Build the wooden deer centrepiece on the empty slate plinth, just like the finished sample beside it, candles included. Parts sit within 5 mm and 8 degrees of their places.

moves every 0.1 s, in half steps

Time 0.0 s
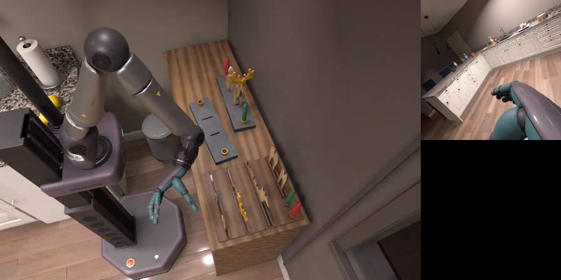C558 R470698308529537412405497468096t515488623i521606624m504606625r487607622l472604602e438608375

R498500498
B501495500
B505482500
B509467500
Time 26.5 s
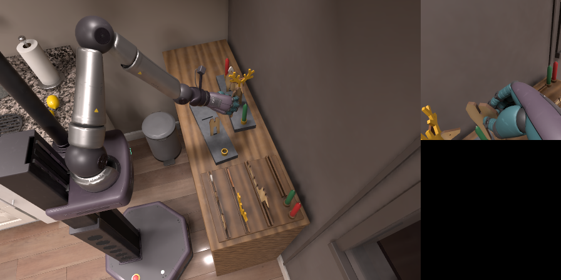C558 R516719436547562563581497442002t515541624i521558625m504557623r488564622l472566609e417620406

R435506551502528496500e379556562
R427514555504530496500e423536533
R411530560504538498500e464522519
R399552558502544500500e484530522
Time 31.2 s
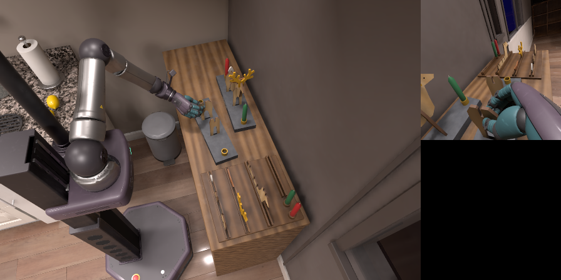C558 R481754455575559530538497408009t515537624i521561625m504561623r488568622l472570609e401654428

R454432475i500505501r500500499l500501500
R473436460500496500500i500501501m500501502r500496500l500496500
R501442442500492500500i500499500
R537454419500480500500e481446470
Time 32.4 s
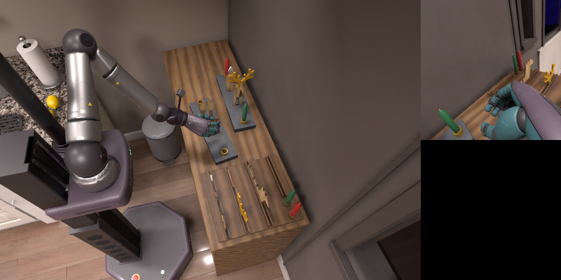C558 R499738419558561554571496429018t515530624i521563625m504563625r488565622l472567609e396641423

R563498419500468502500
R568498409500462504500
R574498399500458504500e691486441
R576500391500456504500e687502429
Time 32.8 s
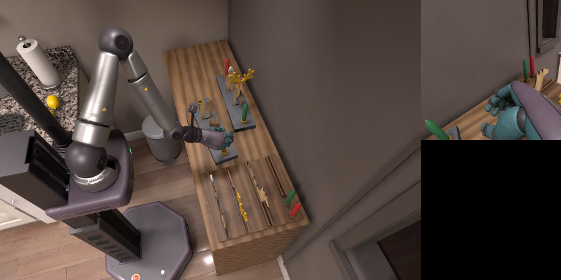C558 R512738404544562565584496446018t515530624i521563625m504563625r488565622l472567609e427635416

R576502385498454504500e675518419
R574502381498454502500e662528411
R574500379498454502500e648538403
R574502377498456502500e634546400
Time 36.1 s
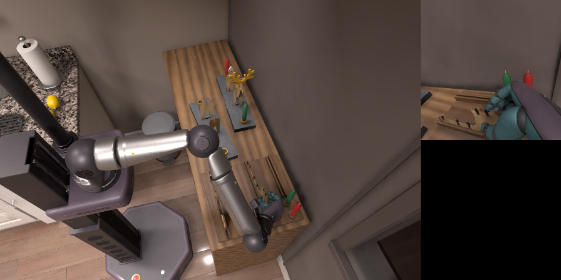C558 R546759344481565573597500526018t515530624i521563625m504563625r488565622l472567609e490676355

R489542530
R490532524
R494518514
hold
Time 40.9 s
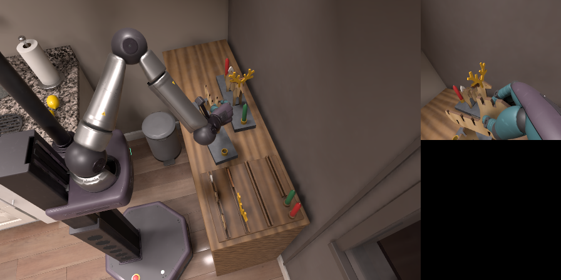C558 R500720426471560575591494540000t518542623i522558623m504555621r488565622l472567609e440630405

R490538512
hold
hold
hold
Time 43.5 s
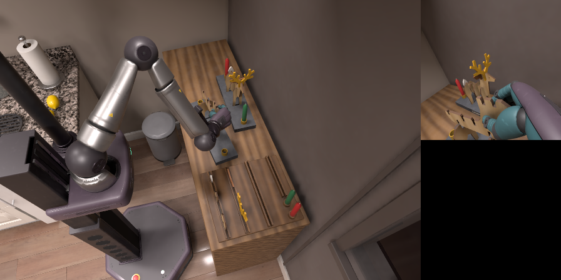C558 R499732428470560574588488546000t518542623i522558623m504555621r488565622l472567609e446639408

R498510498
R498512498
R498512498e504516508
R498512496
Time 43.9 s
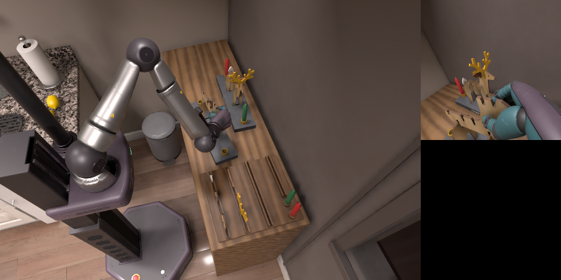C558 R499734428470560574588488546000t518542623i522558623m504555621r488565622l472567609e447641409

R500512496
R500512498
R498512498
R498512498
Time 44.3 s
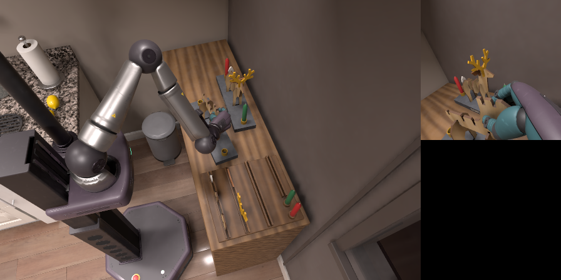C558 R499736428470560574588488546000t518542623i522558623m504555621r488565622l472567609e448643410

R498512498
R498512498
R498510496
R500510496
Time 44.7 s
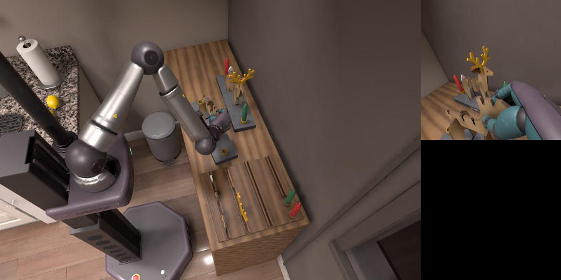C558 R499739428470560574588488546000t518542623i522558623m504555621r488565622l472567609e449645410

R500512496
R498512498
R498512498
R498512498
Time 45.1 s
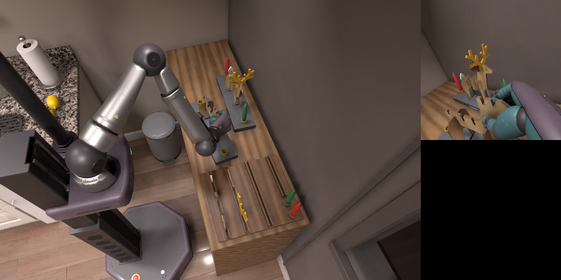C558 R499741428470560574588488546000t518542623i522558623m504555621r488565622l472567609e450647410

R498512498
R498510498
hold
hold
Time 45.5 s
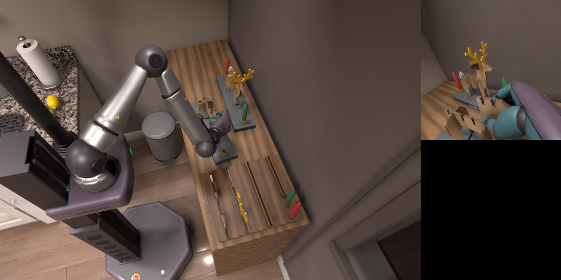C558 R499743428470560574588488546000t518542623i522558623m504555621r488565622l472567609e451648410

hold
Rt501514494i499492497m501495497
R500494494t500505498i500497499m500498499
R504476482t500499500i500501500m500501500r500501500l500501500e498490496
R511454466t500497500i500503500m499503500r500503500l500503500e498476488
R517432450r500501500l500501500e500462478
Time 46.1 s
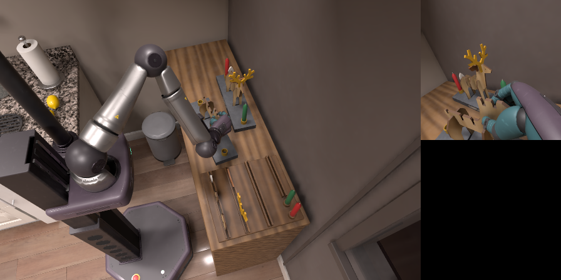C558 R499740426470560574588488546004t518539623i522560624m503557622r488566622l472568609e451647410

R521418440r500499500l500499500e499452470
R523412436t500496501m500500501e499446466
R523412436t499494501i500500501m501502502e499448464
R519422444t498494501i500501502m501504503e499456468
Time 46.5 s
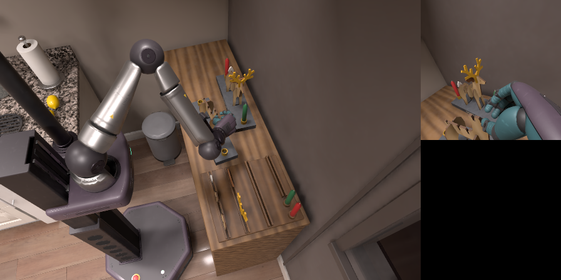C558 R504726416470560574588487546010t517535624i522561624m503559623r488565622l472567609e451638404

R515436454t498495500i500502501m501504502e500466474
R509460470
R504478486t499498500m500502500
R500492494i499501501m500501501
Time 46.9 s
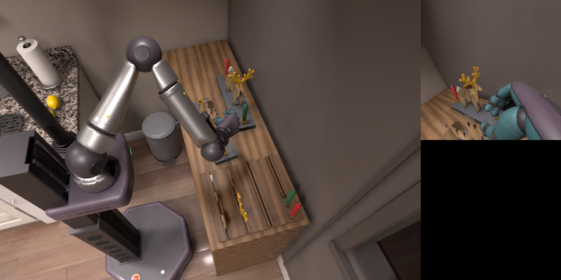C558 R506717410470560574588488546018t515530624i522563625m504563625r488565622l472567609e450633401

hold
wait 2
Rt500499501i500502500m500500499
Rt500490502i500512502m500493494r500495497l501498500
Rt499476503i497527502m501482477r501482484l504487494
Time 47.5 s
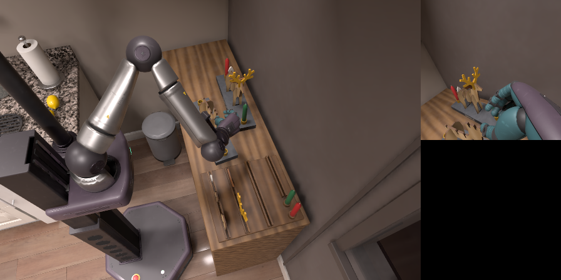C558 R506717410470560574588488546023t515527625i521568626m504561623r488563621l472566609e450633401

Rt500465499i495535498m502482463r502475465l507473478
Rt500469496i495528495m502491462r503481456l506476463
Ri497515496m501498474r501495468l501488462
Rr500501481l500499474
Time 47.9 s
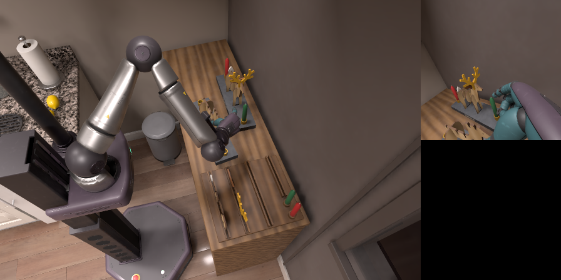C558 R506717410470560574588488546069t515490624i515605624m506544579r490538575l479538572e450633401

Rm500499495r500502493l500501489
Rr500501496l501500496
R500506482t500517502i500489502
R499518452l500500499
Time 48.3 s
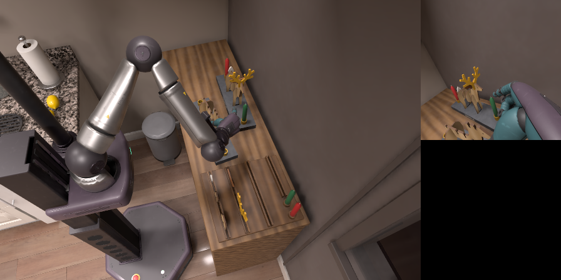C558 R506717410470560574588488546066t515492624i515602625m506543574r490540567l479539560e451633401

R501532418498504500500t500515501i500487501r500500499
R502542392498506502500t500510500i500489500e567544469
R502546378496508502500t500510500i500490500e573552461
R504546372494508502500t500512500i500490500e577552449
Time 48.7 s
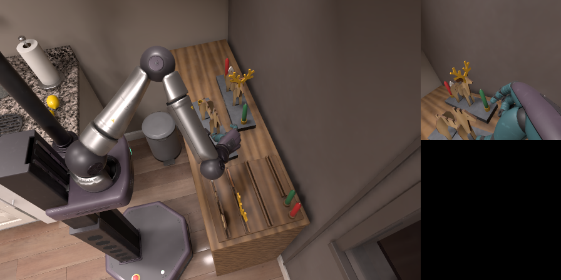C558 R506723397472561574589488544042t515508625i515587626m506543574r490540566l479539560e461640395

R502546370494508504500t500510500i500489500e577534423
R502546368494508504500t500509500i500489500e574518399
R502548368494510504500t500509500i500488500e568514389
R504546368494510502500t500510500i500487500e562526393
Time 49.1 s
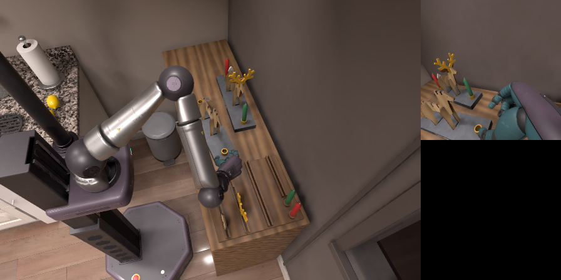C558 R507731374474563573592492539023t515521625i515574626m506543574r490540566l479539560e474644380

R504546368494510502500t500502499i500496499e554526389
R504548370494508502500t501507498i501492498m500500498r500500498l500500498e548534393
R502548370492508504500t500502499i500497499m500501500r500499500l501500500e542544399
R502550372492508504500t500506499i500493499m500500499r500500499l500500499e536552405
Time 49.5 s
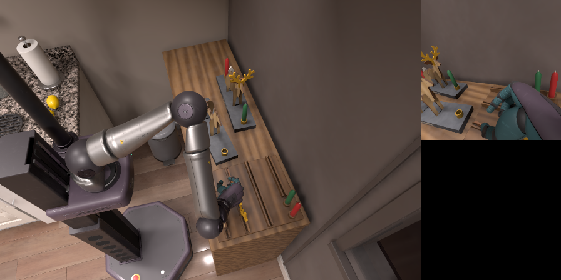C558 R509741349478565572594495534008t515530624i516563624m506543573r490540565l479539559e483650361

R502552374494510504500t501506499i501493499m500500497r500500497l501500497e528542391
R502554374494510502500t501506499l501500497e520542388
R500560378494510502500t500498501i500503501m500500502r500500502l500500502
R498570382492508502500t500501500i499500500m500500502r500500502l500500502
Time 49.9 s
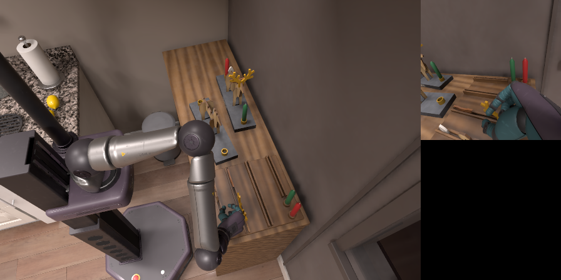C558 R509751327480568571596498528001t516534623i517557624m506543571r490540563l479539557e487658343

R496574408494506502500t499496501i498505501m500500502r500500502
R493574444496506502500i499504501m500500502r500500501l500500501
R492560476
R494536494498502500500
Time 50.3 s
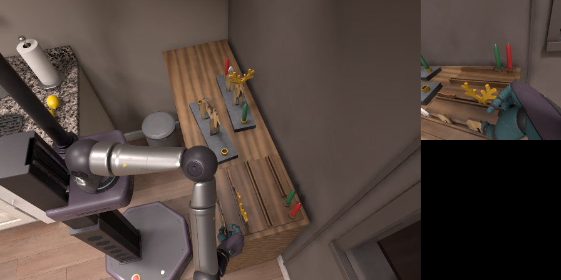C558 R509763315481569570597500525007t515531624i515562625m506543574r490540566l479539559e489669332

hold
hold
hold
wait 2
R496498502
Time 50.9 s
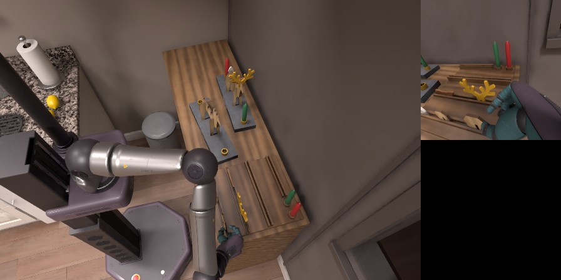C558 R509765315482569570597500525007t515531624i515563625m506543575r490540566l479539560e489671332

R496498504
hold
hold
hold
R496516510
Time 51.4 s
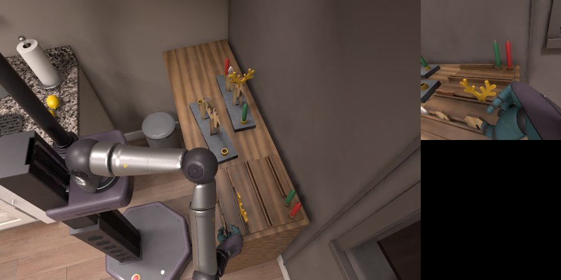C558 R508765315482569570597500525007t515531624i515563625m506543575r490540566l479539560e489670332

R494534520
R492544528
R492540526
R494524516
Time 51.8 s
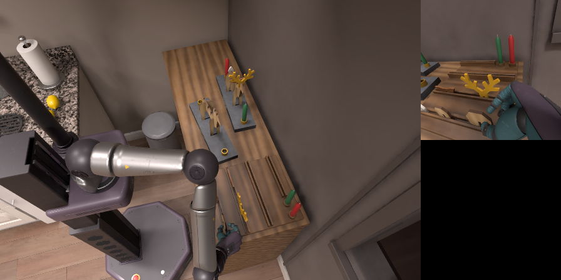C558 R508771319482569570597500525007t515531624i515563625m506543575r490540566l479539560e489674333

hold
R496502502
hold
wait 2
Rt500504500i500495500
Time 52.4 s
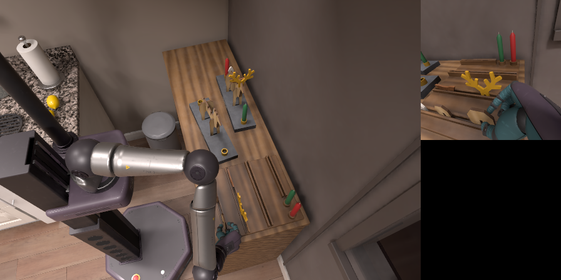C558 R507773320482569570597500525007t515531624i515563625m506543575r490540566l479539560e489675333

hold
Rt500504500i501495500
Rt500503500i501495500
Rt500503500i501495500
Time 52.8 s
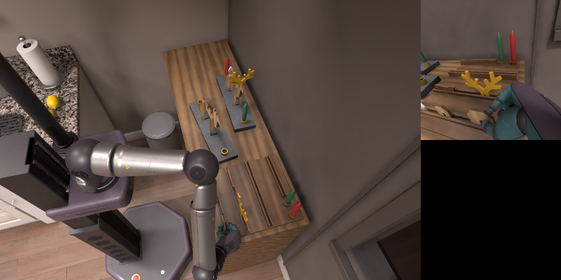C558 R507773320482569570597500525000t515535624i516557626m506543575r490540566l479539560e489675333

Rt500503500i500495500
Rt500502500i500497500
Rt500503499i500495498m500500499l500500499
Rt501507497i502491496m500500497r500500497l501500498
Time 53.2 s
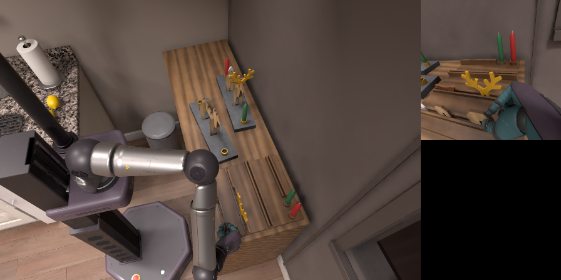C558 R507773320482569570597500525000t515536624i516554626m506543575r490540566l478539559e489675333

Rt501508497l501501497
R498486502t501509497m500500497r500500497
R498460502m500500497r500500497l501500497e500478516
R496432516500502498500m500500497r500500497l500500498
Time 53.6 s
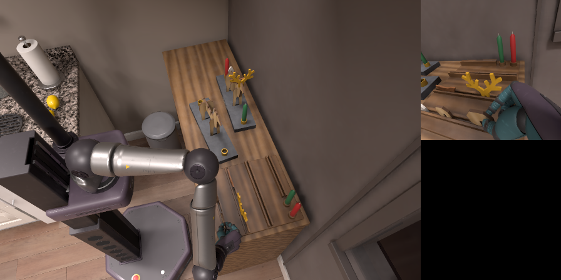C558 R507771320482569570597500525000t515537624i517553625m507543570r490540562l479539556e489673334

R491408540502508498500i501492497m500500497r500500497l500500498
R485398568502518500500t501508498m500500497r500500497l500500498
R482398588502528500500
R478402600500536500500m500500497r500501498l500501498
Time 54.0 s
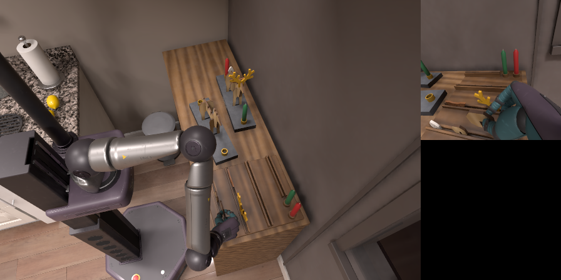C558 R506757327487569571598500518000t515537624i517553625m507544567r491540559l479539554e487657345

R478408606500540500500e444378603
R476412608502540500500e430380605
R476416610502540500500m500501498r499501499l500501499e412382606
R474418612502540500500e390378602
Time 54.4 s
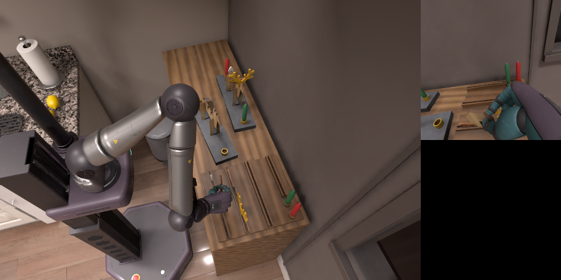C558 R504739348507569572600499492000t515537624i517553625m507544564r490541557l478541552e476636362

R474420614502540500500e366376596
R474422616502540500500r500501499l500501499e341376583
R474422616502540500500e315382565
R474428612502540500500e305394539
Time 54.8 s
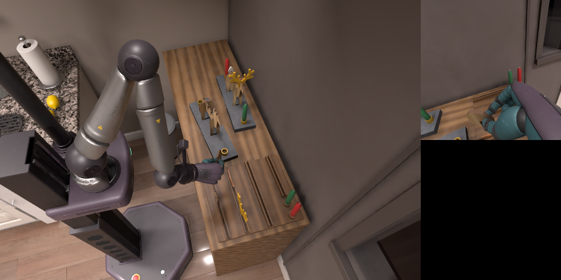C558 R501725368524569569595499468000t515537624i517553625m507545563r490542556l478542551e450615378

R476434606502538500500e316410503
R476442598502534502500e336430483
R478450590502530502500e360452482
R479456584502528502500
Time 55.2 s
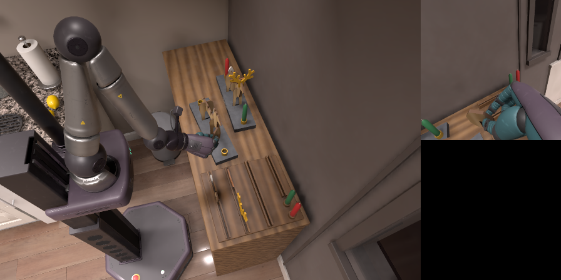C558 R497715386538568563586499449000t515537624i517553625m507545563r490542556l478542551e420602377

R481460580500526502500
R483464576500526502500
R483470572502524500500
R485474568502522500500
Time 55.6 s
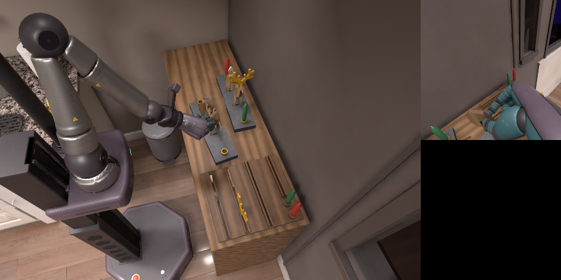C558 R495709397545569557578500438000t515537624i517553625m507545563r490542556l478542551e402601381

R487474566502522500500e364566592
R489472568504518498500e401548560
R487474566504516498500e458516515
R489484556502516500500e512486480
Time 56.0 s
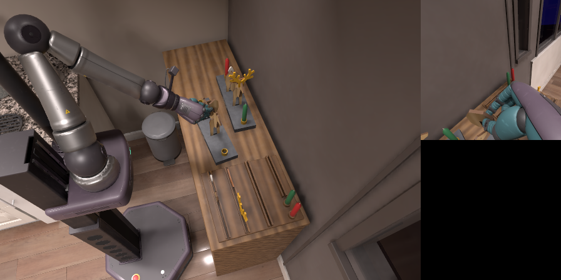C558 R493704411553567551569500428000t515537624i517553625m507545563r490542556l478542551e386608390

R491490548500518502500e530482479
R489492550500518502500e526490492
R485502574500524500500
R480518598500530500500
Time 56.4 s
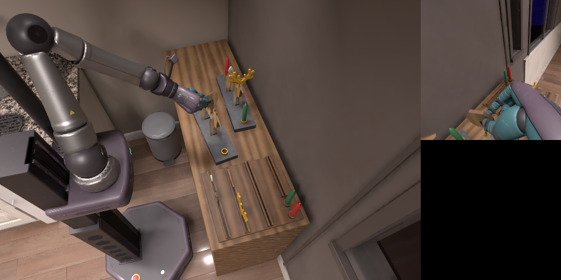C558 R492703421558568545561500421000t515537624i517553625m507545563r490542556l478542551e390606389

R480554606500538500500
R480588592502540502500
R485618564502538502500e516606618
R491630538502532502500e516610606
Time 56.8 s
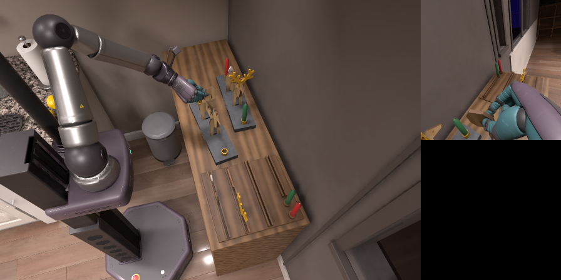C558 R489715437567568531541501409000t515537624i517553625m507545563r490542556l478542551e393620407

R494620518500522502500e513598584
R496598506
R498562500
R498532498502500500500
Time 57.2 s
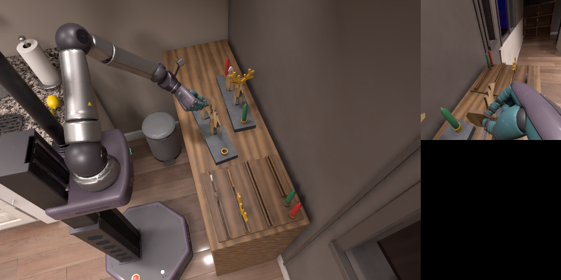C558 R489732439569568524532501405000t515537624i517553625m507545563r490542556l478542551e395634419

hold
hold
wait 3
R500498496
R500498494
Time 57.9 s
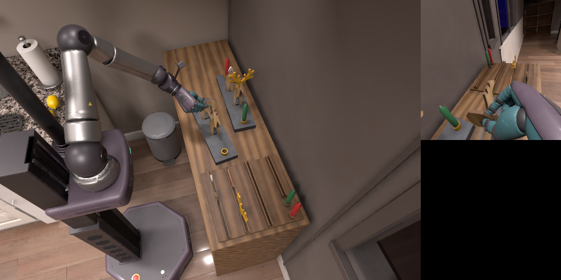C558 R489735439569568525532501405000t515537624i517553625m507545563r490542556l478542551e395635419

hold
hold
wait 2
R500500496502500500500
R500502496506502502500
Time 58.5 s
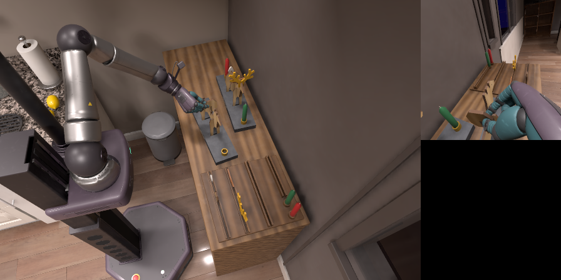C558 R489735439569568525532501405000t515537624i517553625m507545563r490542556l478542551e395635419

R500504494508502504500
R500504494510502504500
R500506496
R500508498t502509498i501492498r500501500
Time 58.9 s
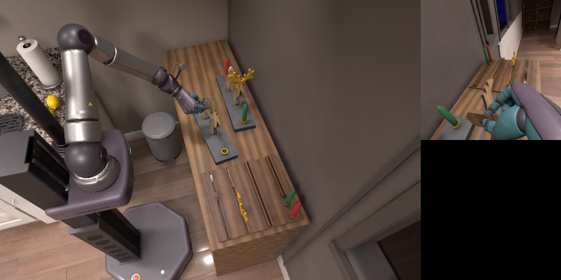C558 R489736439568568527531507405000t515537624i517553625m507545563r490542556l478542551e396634419

R500508498
R500508498
R498508498
R498510496
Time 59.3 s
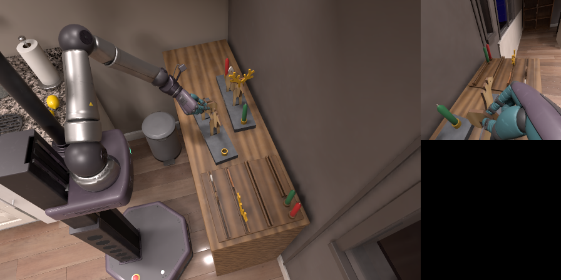C558 R489738439568568527531507405000t515538624i516554626m507545563r490543556l478542551e396635420

R498510496e514504502
R500512498e520502502
R500512498
R500512498
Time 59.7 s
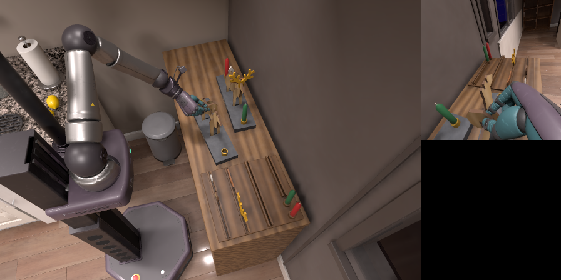C558 R489740439568568527531507405000t515538624i516554626m507545563r490543556l478542551e399636420

R498512498
R498512498
R498512496
R498512496
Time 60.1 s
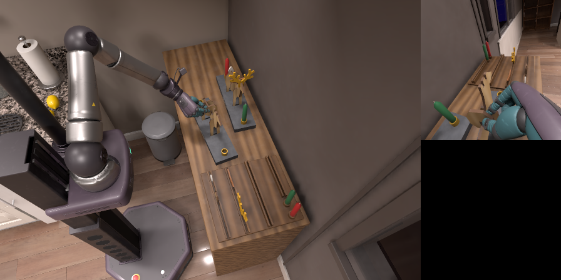C558 R489742439568568528531507405000t515538624i516554626m507545563r490543556l478542551e399637421

R500512496
R500512498
R500512498
R498512498
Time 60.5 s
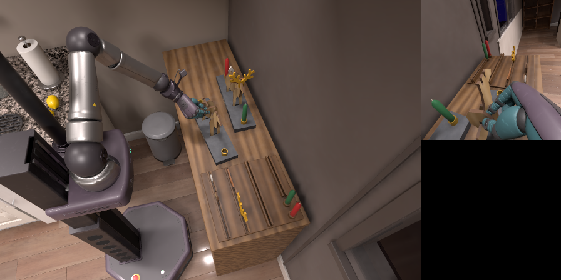C558 R489744439568568527531507405000t515538624i516554626m507545563r490543556l478542551e399639422

R498512498
R498512498
R500512498
R500512496
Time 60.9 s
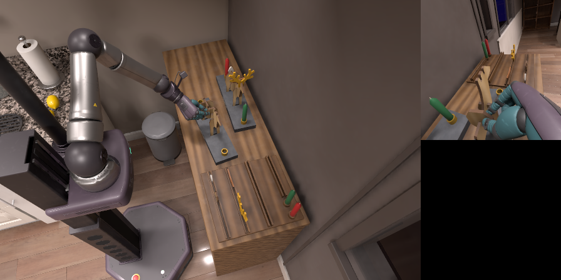C558 R489747439568568527531507405000t515538624i516554626m507545563r490543556l478542551e400641423

R500512496
R498510498
R498512498
R498512498
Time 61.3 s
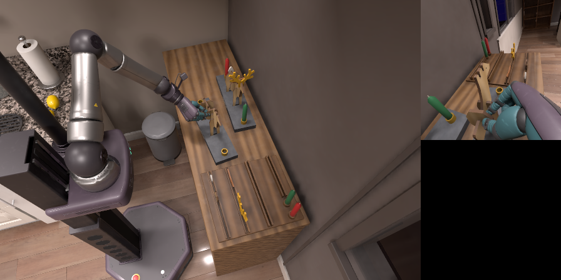C558 R489749439568568528531507405000t515538624i516554626m507545563r490543556l478542551e400643424

R498512498
R498510498
R498508496
R500504496
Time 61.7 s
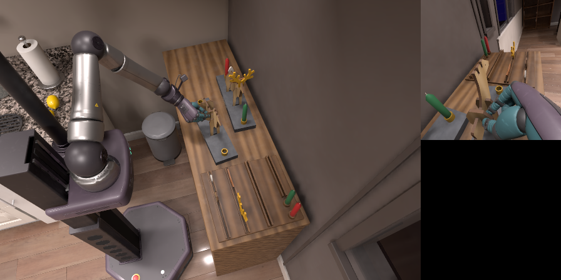C558 R489751439568568528531507405000t515538624i516554626m507545563r490543556l478542551e400645425

hold
hold
Rt501506498i501492497
Rt500503499i500497499
